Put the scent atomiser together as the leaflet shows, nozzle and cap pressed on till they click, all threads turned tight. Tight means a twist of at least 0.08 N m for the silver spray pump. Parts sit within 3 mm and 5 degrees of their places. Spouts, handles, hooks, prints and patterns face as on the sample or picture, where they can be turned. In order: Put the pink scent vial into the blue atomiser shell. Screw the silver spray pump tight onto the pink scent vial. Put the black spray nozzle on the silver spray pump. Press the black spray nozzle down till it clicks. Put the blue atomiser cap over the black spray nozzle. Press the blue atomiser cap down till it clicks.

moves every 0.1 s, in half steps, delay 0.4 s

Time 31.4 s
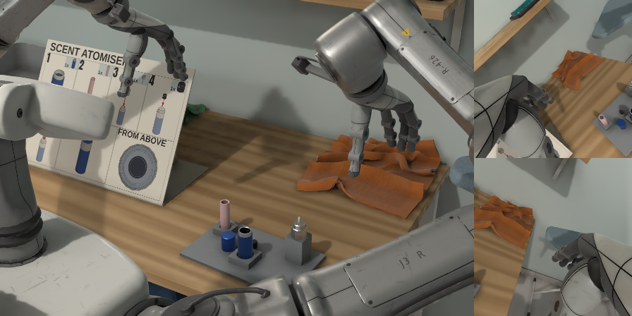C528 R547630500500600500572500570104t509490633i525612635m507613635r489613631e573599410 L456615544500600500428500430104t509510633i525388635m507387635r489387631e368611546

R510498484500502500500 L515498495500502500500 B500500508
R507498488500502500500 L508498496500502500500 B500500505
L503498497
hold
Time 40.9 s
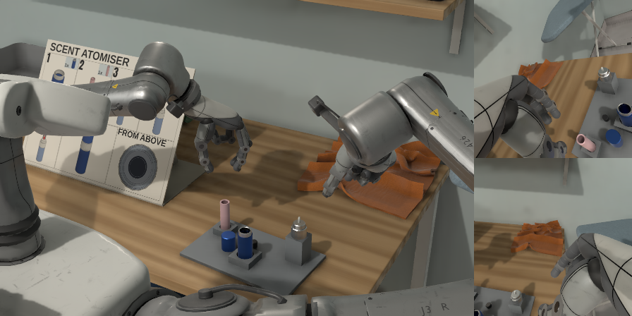C528 R532645502457582537567502574027t514520634i516580635m507547580r489543571e580616390 L486663550500600500405500469034t514475634i526425636m506425635r489457571e375635547

R476532502519498519500m500500501r500500501 L498522495t499503501i500498500m500499501r500500501
R473532503519496519500 L499522496
R473530503517496519500 L499520497
R478526503515498516500 L499516497t500501500
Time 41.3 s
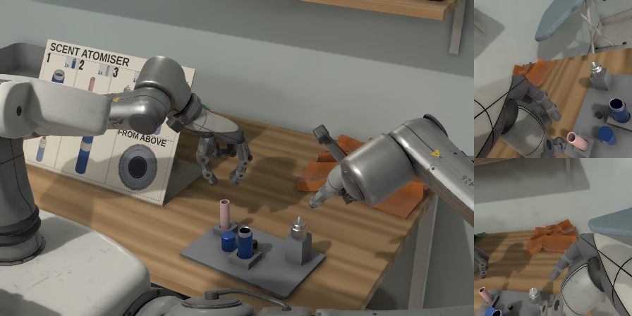C528 R527651503447571546566501575023t514523634i516577635m507547580r489544571e581623385 L486668548500600500404500470028t515471634i525427635m506427635r489456571e375638547

R483520500512500513500 L498512499
R485514499509500510500 L498510499
R490510499506498506500 L498506499
hold
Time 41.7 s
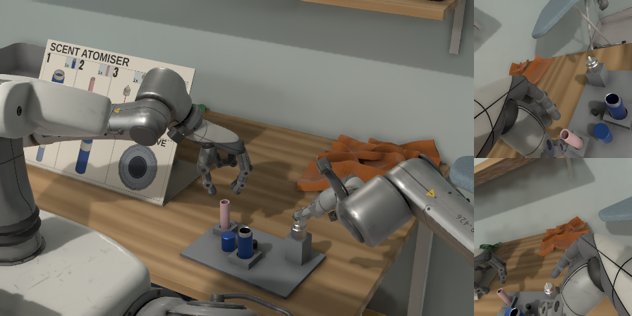C528 R521658504436555553564500577025t514522634i516579635m507547580r489543571e581631383 L486673548500600500404500470030t515472634i525426635m506426635r489457571e375641547

hold
hold
hold
hold
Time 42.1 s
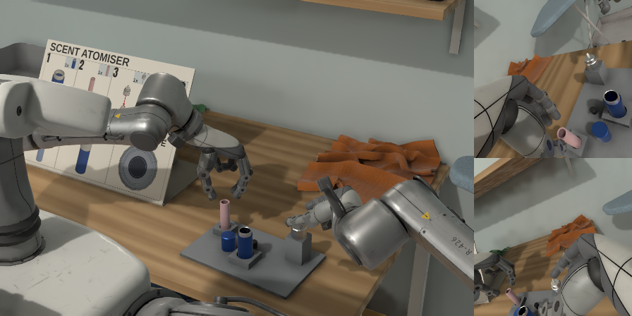C528 R520659504433551555563500578025t514522634i516579635m507547580r489543571e581635382 L486675548500600500404500470030t515472634i525426635m506426635r489457571e375642547

R496496499
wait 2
L497506497
L497512497498502499500
L499516497
L498516499t500499500i500501500m500501500
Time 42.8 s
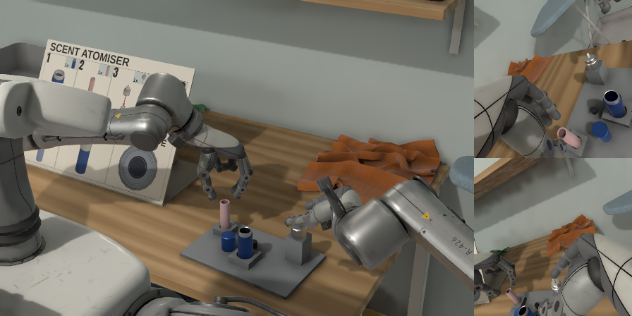C528 R520659504433551555563500577025t514522634i516579635m507547580r489543571e581635382 L486674548500600500404500470030t515472634i525426635m506426635r489457571e375642547

L498514499t501495500i500504500m500505500
L498510499
Li500504500m500505500
Lt501497500i500504500m500505500
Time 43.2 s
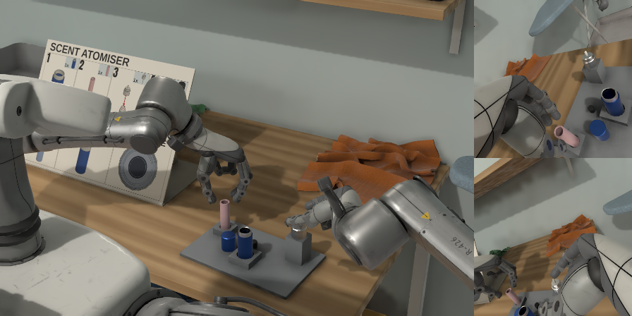C528 R520659504433551555563500578025t514522634i516579635m507547580r489543571e581635382 L486678547500600499404500471030t515472634i525426635m506426635r489457571e374644546

Lt500497500i500504500m500505500
Lt501497500i500504500m500505500
Lt501496500i500504500m500505500
Li500504500m500505500
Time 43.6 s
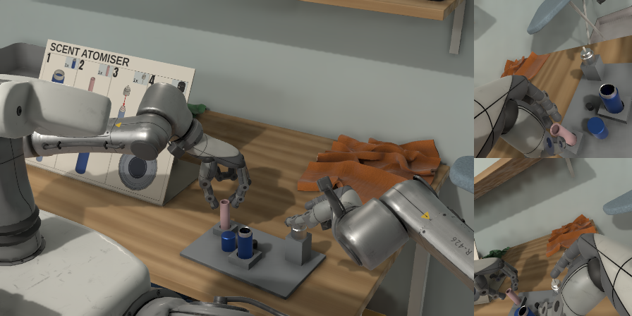C528 R520659504433551555563500578025t514522634i516579635m507547580r489543571e581635382 L486679548500600499404500471020t516468634i525431635m506432635r489457571e374645546

Lt500501500i500504500m501500500
Lt500496499i500501500m500502499
L497496497t501490497i500502498m500504497r500500498
L496480499t502485496i499503498m500506497r500500497
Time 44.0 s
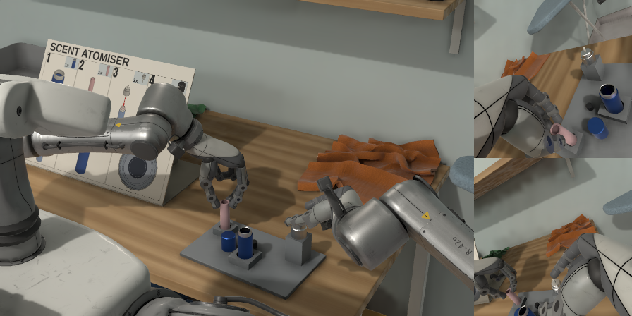C528 R520659504433551555563500578025t514522634i516579635m507547580r489543571e581635382 L486679548500600499404500471013t516465634i525436635m506437636r489457571e374645546

L498458499t501489497m500505498r500500497
R496498499 L502434494500502500500t501491497i499505499r500500497
L506418483500504500500t501491498m499505498r500500497
L516426455500506500500t501491498m499506498r500500497
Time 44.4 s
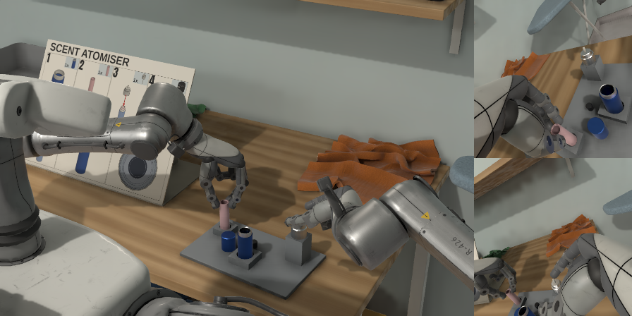C528 R520659504433551555563500577025t514522634i516579635m507547580r489543571e581635382 L486679547500600499404500471012t516464634i526436635m507438635r489457570e374644546

L528450427500506500500
L535474415500506500500t501490497m500505498r500499497
L532492416500506500500t501489496i499506498m500505497r500499497
L522504438t501487496m500506497
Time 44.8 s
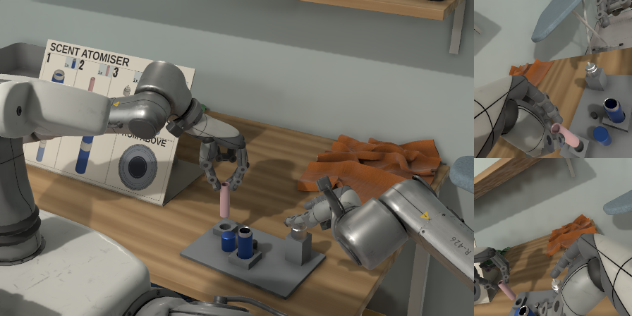C528 R520659504433551555563500578025t514522634i516579635m507547580r489543571e581635383 L487664545500600499404500473011t516464634i526436635m506438635r489456566e378636547

L514510460t501487496i499507498r500499498
L504508482500502500500t501489497i499506498m500505498r500499498
Lt500492497i499505498m500504498
Lt500492497r500499499
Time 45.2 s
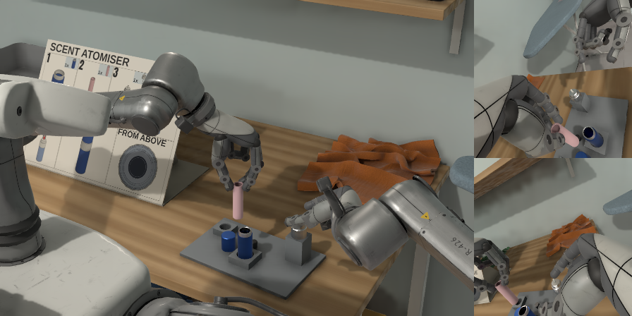C528 R520659504433551555563500578025t514522634i516579635m507547580r489543571e581635383 L495660526500600500403500477010t516463634i526436635m506438635r489456563e388635548

L498498499t501491497r500499499
R498498499 L498498499499500497500t501491498
L497500501497500497500
L497504503495500496500
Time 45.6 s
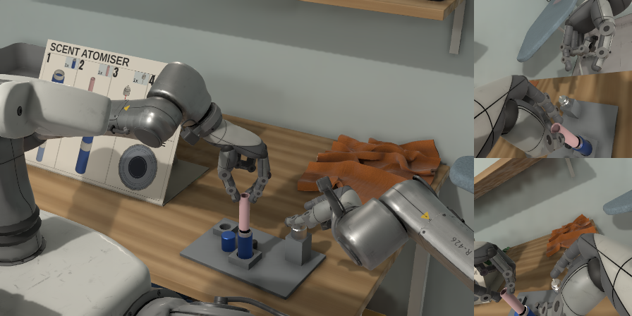C528 R520659504433551555563500578025t514522634i516579635m507547580r489543571e581635383 L496662524500600500402500478010t516464634i526436635m506438635r489454561e390636548

L497508501
L496512499499500497500
L497524497
L498538499e494522498
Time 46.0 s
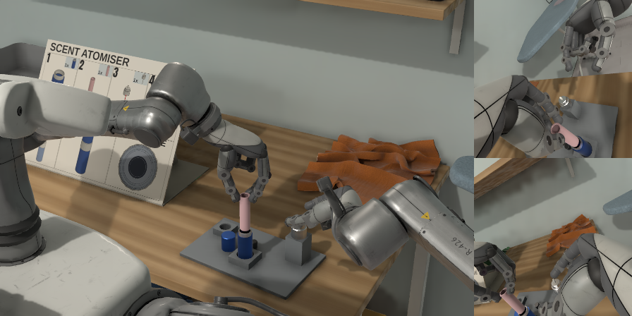C528 R520659504433551555563500577025t514522634i516579635m507547580r489543571e581635383 L496662524501600498402501478011t516464634i526436635m506438635r489454560e388637548

L498544499
L498546499
L498540499
L498530499t501493498i499503499m500503499
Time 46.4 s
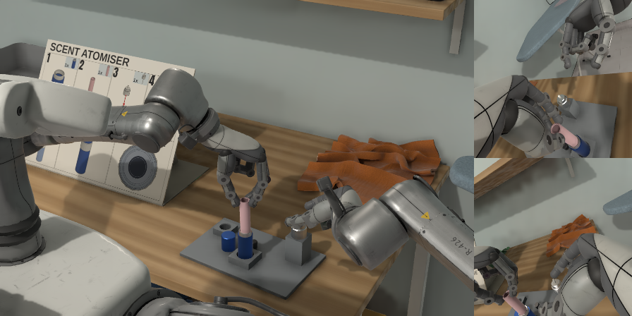C528 R520659504433551555563500577025t514522634i516579635m507547580r489543571e581635383 L496666524503600497402502478011t516464634i526436635m506438635r489454560e387641547

L496520499t500498500i500501500m500501500
L496510499t500501500i500499500m500499500
hold
Lt500501500i500499500m500498500
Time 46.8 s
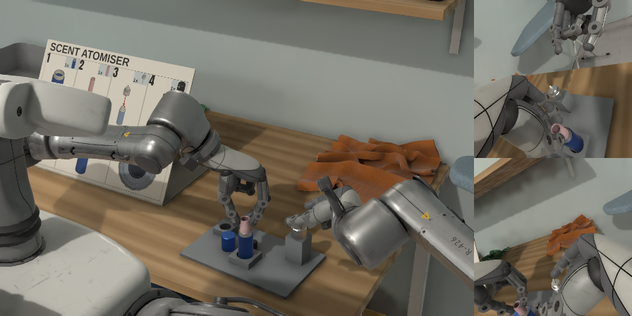C528 R520659504433551555563500577025t514522634i516579635m507547580r489543571e581635383 L496677524503600497402502478011t516464634i526436635m506438635r489454560e386646546

L498502499i500499500
Lt500503500i500497500m500496501
Lt499506499i500493500m500488501r500501503
Lm500486501r500501506
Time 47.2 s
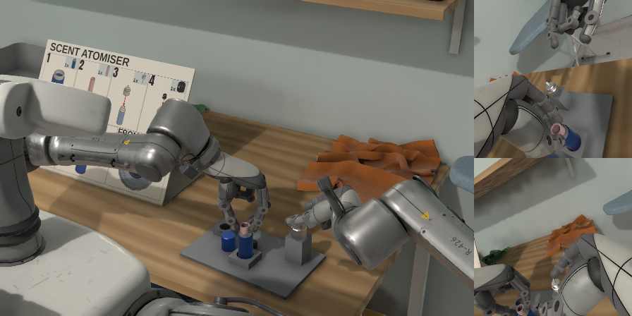C528 R520659504433551555563500577025t514522634i516579635m507547580r489543571e581635383 L496678524503600497402502478013t516466634i526435635m506438634r489454560e386647546

Lt499503500m501486502r500501507
Lr500501506
L498496499t500502500i500497500m500498500r500501505
L496482499t499505500i500494500m500498500r500502504
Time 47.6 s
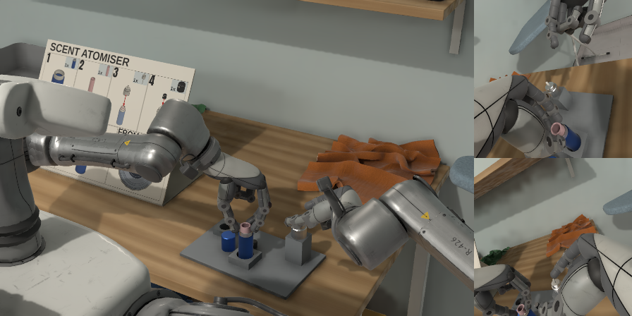C528 R520659504433551555563500578025t514522634i516579635m507547580r489543571e581635383 L496678524503600497402502478022t515469634i526430635m506433634r489454561e386647546

L501466498t499506500i500494500r500501503
L523458500
L549458500502500501500
L571474502503502503500
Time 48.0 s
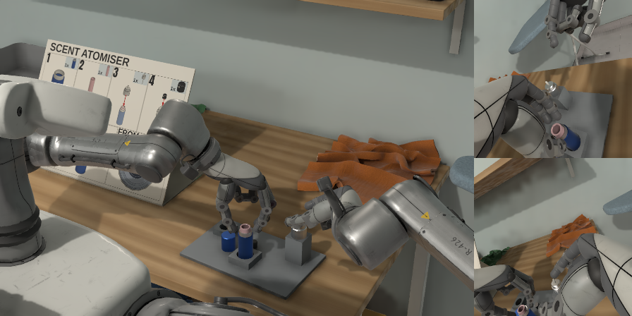C528 R520659504433551555563500578025t514522634i516579635m507547580r489543571e581635383 L496677524503600497402502478033t515473634i526425635m507423635r489456570e386647546

L583492500
L581504499502500501500
L568512501503500499500
L542518500503500499500
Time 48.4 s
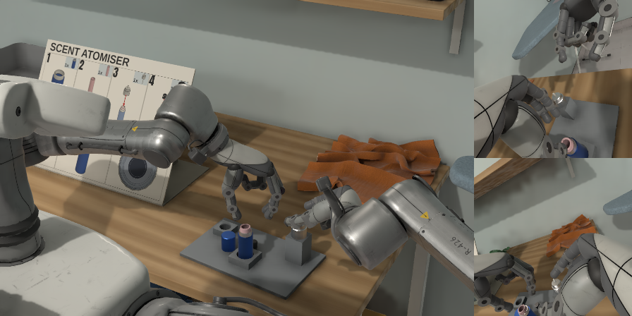C528 R520659504433551555563500577025t514522634i516579635m507547580r489543571e581635383 L503670525502600498402502478040t514477634i526421635m507421636r489457571e397641546

L515524499503500499500
L500516500
hold
hold
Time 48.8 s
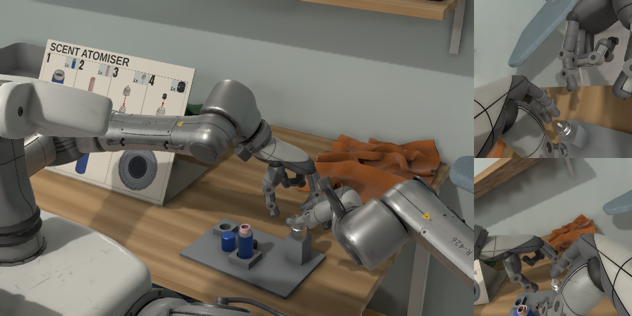C528 R520659504433551555563500577025t514522634i516579635m507547580r489543571e581635383 L520672525500600499402500479040t514477634i526421635m507421636r489457571e411641544

hold
L498508499
L498516499
L498520499
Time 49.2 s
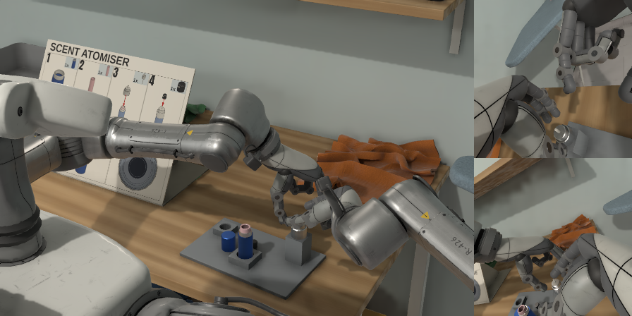C528 R520659504433551555563500578025t514522634i516579635m507547580r489543571e581635383 L521674525500600500402500479040t514477634i526421635m507421636r489457571e411643543

L498520499t500497500i500501500m500502500
L498518499t501494500i500504500m500505500
L498512499m500505500
L496506499t501495500i500504500m500506500
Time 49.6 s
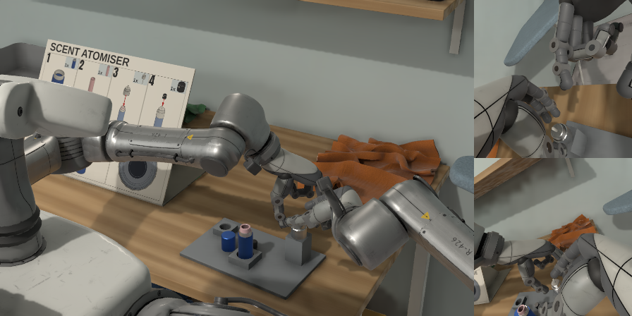C528 R520659504433551555563500577025t514522634i516579635m507547580r489543571e581635383 L521678525501600500402500479040t514477634i526421635m507421636r489457571e411645543

Lt501496500i500504500m500506500
L498498499i500504500m500506500
Lt501497500i500504500m500506500
Lt500501500i500504500m500500499
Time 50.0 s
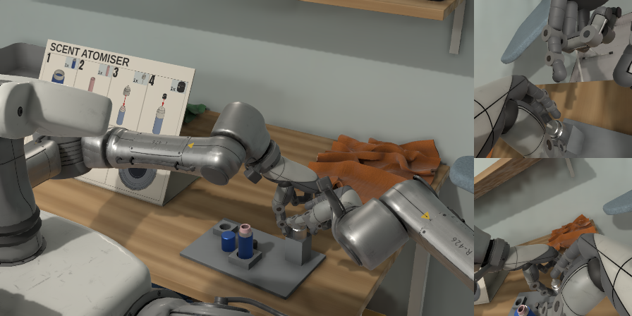C528 R520659504433551555563500578025t514522634i516579635m507547580r489543571e581635383 L521680525500600500402500479030t515472634i526425635m507426636r489457571e411647543

Li500504500
Li499505500m500499499
Lt500495499i499500500m500503500
Lt501489498i499502499m500505499r500500498
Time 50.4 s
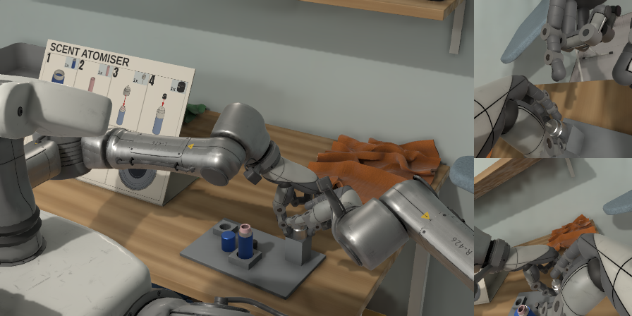C528 R520659504433551555563500578025t514522634i516579635m507547580r489543571e581635383 L521680525501600500402500479024t515471634i526430635m507431636r489457571e411647543

Lt501487497m500506498r500500497
Lt501491498i500504499m500505498r500500497
Lt500491498i499505499r500500497
L496498499t500491498r500500497
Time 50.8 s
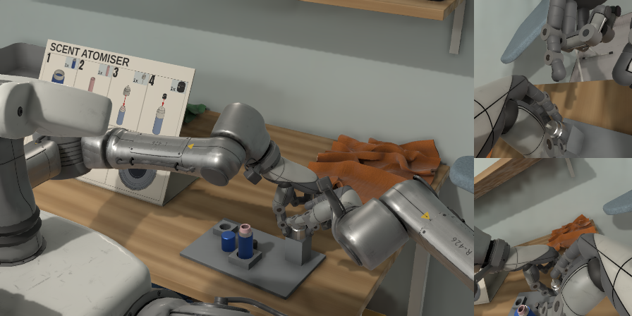C528 R520659504433551555563500578025t514522634i516579635m507547580r489543571e581635383 L521680525501600500402500479024t515470634i526431636m507431635r489457571e411647543

Lt500491498r500500497
Lt500491498r500499497
Lt500491497r500499497
R496502501 L497488501t500491497r500499497
R492506504 L497472501t500491498r500499497
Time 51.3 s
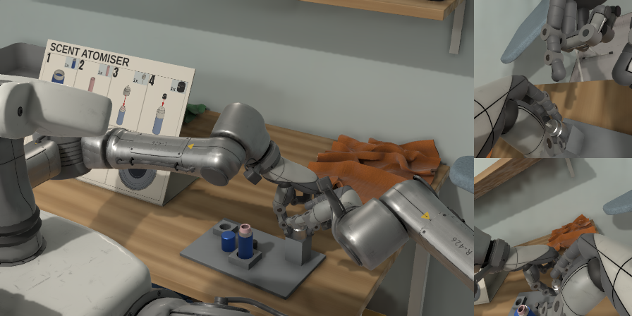C528 R520659504433551555563500578025t514522634i516579635m507547580r489543571e581635383 L521680525501600500402500479022t515469634i525431636m507431635r489456566e411647543

R487514508 L498456499t500491498
R483522511e500522523 L496446499t500491498r500499498e509460503
R480528514500502500500 L496440499500496500500t500491498r500499499
R475534517 L492438499500486500500t500491498
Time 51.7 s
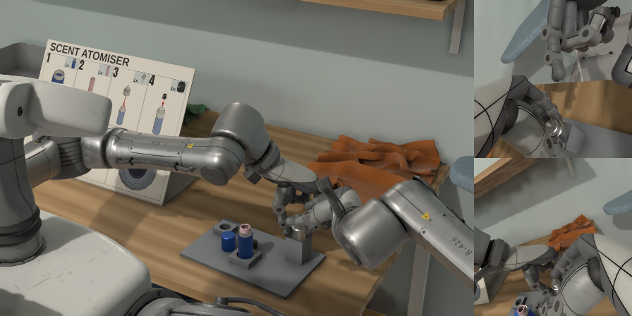C528 R519660505433551555563500578025t514522634i516579635m507547580r489543571e581636383 L521678525501600500402501479022t515469634i525431636m507431635r489455562e411646543

R472540518 L481448500500476500500t500491498
R472542520 L465462498500470500500t500490498m499506498
R473542522 L448478496499468502500t500489497i500505498
R474540520 L436490496499468502500t500487497i499506498m500507498
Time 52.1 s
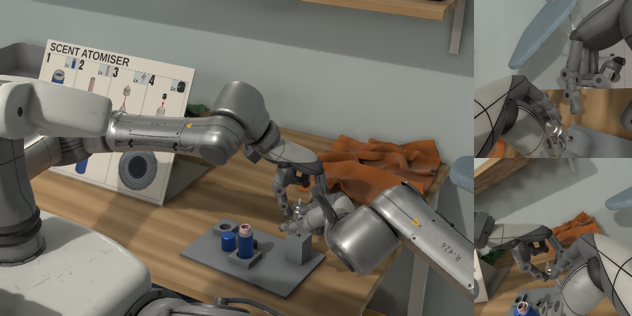C528 R516665507433550555564500577025t514522634i516579635m507547580r489543571e581643389 L521667525501600500403501477022t515470634i525431635m507431635r489454561e412637544

R478534515 L429498496499468502500t500486496
R481526512 L429500498499468502500t500487496m500507497
R484520509 L437500497499472502500t500487496
R489514507 L452500498499478502500t500487497
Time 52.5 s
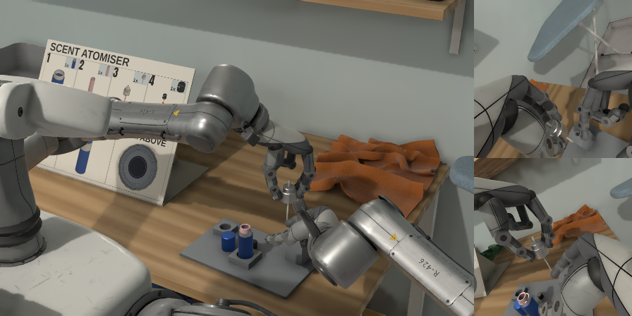C528 R511675512433550555564500577025t514522634i516579635m507547580r489543571e579654396 L512660525500600500410500455022t515469634i526431635m506432635r489454560e407634545

R494508504 L469500497499486502500t500487497
Lt499487497
L496498499t499489497i500505499m500505498
L498498499t499491498i500504499m500504499
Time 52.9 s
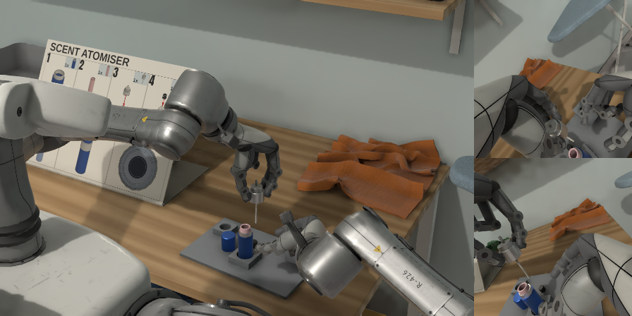C528 R507681515433551555564500577025t514522634i516579635m507547580r489543571e577660399 L498660524501600499423500437022t515469634i525431635m507432635r489454560e400634547

Lt499491498
R496500501t500501500i500499500 L498504499503500499500t499491498m500505498
R490504505 L498512499503500497500t499491498
R484508509 L498524499t499491498
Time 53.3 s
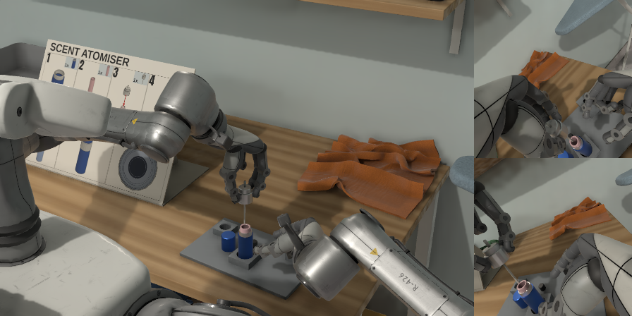C528 R507681515434551555564500577025t514522634i516579635m507547580r489543571e577661399 L496660524500600499425499434022t515469634i526431635m506432635r489454560e399634547

R480512514 L497536501501500498500t499491498
R474516518 L498544499t499491498e494526498
R471520521 L498544499t498491498
R472518520 L498540499t498490498
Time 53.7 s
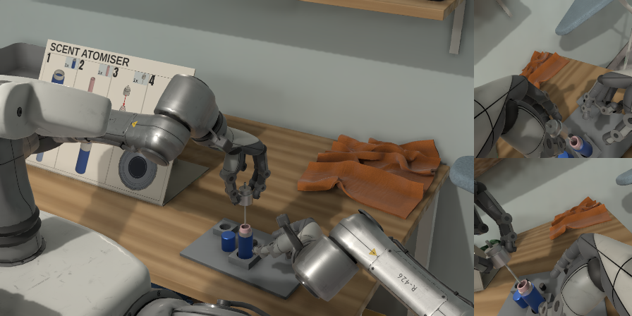C528 R505682517434551555564500577024t514522634i516578635m507547580r489543571e576663401 L496663524501600500425501434022t515470634i526431635m507432635r489454560e399637547

R477516517 L498532499t498490498
R480512514t500503500i500497500 L498522499t498490498
R486508510t501504500i500496500 L498516499t498491497
R492504506t501504500i500496500 L497510497t498491497
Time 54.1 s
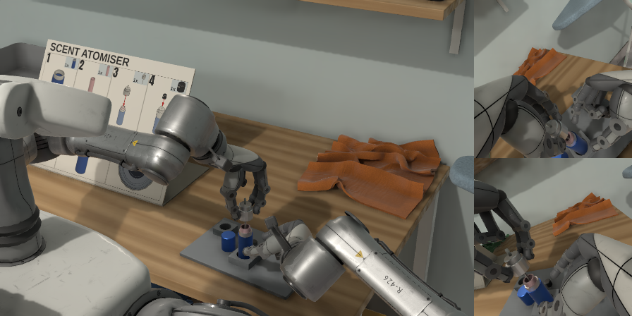C528 R500686521433551555564500577024t514522634i516578635m507547580r489543571e573669407 L496672524501600501425501434022t515470634i526431635m507432635r489454560e397642546

R496500501t501504500i500496500 L499506497t498491497
Rt501503500i500496500 L498504499t498491498
Rt501503500i500496500 Lt498491498
Rt501503500i500496500 Lt498491498
